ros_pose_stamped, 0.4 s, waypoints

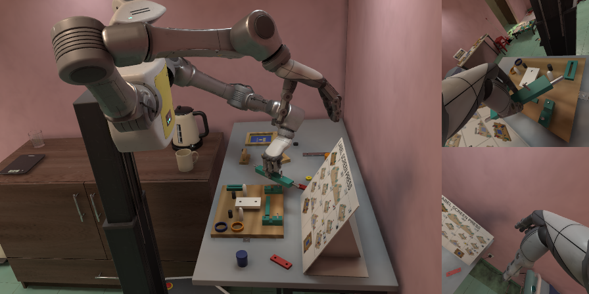R 536 -411 555, 0 0 -100, 100 0 0, 104, tips 9 -10 133, 25 112 135, 7 113 135, -11 113 131. L 481 24 137, 1 0 -100, 70 71 1, 12, tips 15 -31 134, 19 -71 135, 7 -48 68, -11 -47 60. Base. Camera 399 -1259 922, -7 89 -45, 99 3 -11
right_pose: {position: {x: 0.5359, y: -0.4112, z: 0.5547}, orientation: {x: -0.707, y: -0.707, z: 0.000, w: 0.001}}
right_gripper: {position: 0.1037}
right_thumb: {thumb_x: 0.0088, thumb_y: -0.0100, thumb_z: 0.1331}
right_index: {index_x: 0.0249, index_y: 0.1122, index_z: 0.1349}
right_middle: {middle_x: 0.0065, middle_y: 0.1127, middle_z: 0.1353}
right_ring: {ring_x: -0.0114, ring_y: 0.1131, ring_z: 0.1313}
left_pose: {position: {x: 0.4810, y: 0.0244, z: 0.1373}, orientation: {x: 0.379, y: 0.925, z: 0.002, w: 0.003}}
left_gripper: {position: 0.0123}
left_thumb: {thumb_x: 0.0154, thumb_y: -0.0311, thumb_z: 0.1339}
left_index: {index_x: 0.0185, index_y: -0.0708, index_z: 0.1352}
left_middle: {middle_x: 0.0070, middle_y: -0.0484, middle_z: 0.0677}
left_ring: {ring_x: -0.0108, ring_y: -0.0469, ring_z: 0.0602}
base: {forward: 0.0000, left: 0.0000, turn_left: 0.000}

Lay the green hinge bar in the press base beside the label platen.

right_pose: {position: {x: 0.5356, y: -0.4115, z: 0.5547}, orientation: {x: -0.707, y: -0.707, z: 0.000, w: 0.002}}
left_pose: {position: {x: 0.4646, y: -0.0110, z: 0.1295}, orientation: {x: 0.651, y: 0.759, z: 0.002, w: 0.001}}
left_gripper: {position: 0.0000}
left_thumb: {thumb_x: 0.0184, thumb_y: -0.0582, thumb_z: 0.1239}
left_index: {index_x: 0.0211, index_y: -0.0439, index_z: 0.1249}
left_middle: {middle_x: 0.0070, middle_y: -0.0483, middle_z: 0.0674}
left_ring: {ring_x: -0.0108, ring_y: -0.0470, ring_z: 0.0602}
